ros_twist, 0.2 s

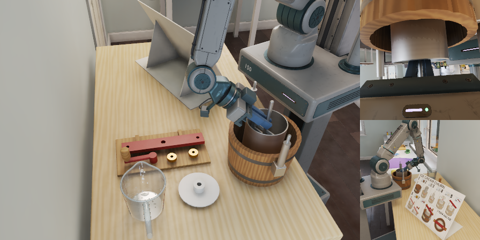R 334 208 167, -65 49 -57, -60 -80 0, 9. Base. Camera 839 640 724, -36 -66 -66, -87 49 0

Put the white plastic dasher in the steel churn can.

twist: {linear: {x: 0.000, y: 0.000, z: 0.000}, angular: {x: 0.00, y: 0.00, z: 0.00}}
gripper: {position: 0.030}
cmd_vel: {linear: {x: 0.000, y: 0.000}, angular: {z: 0.00}}
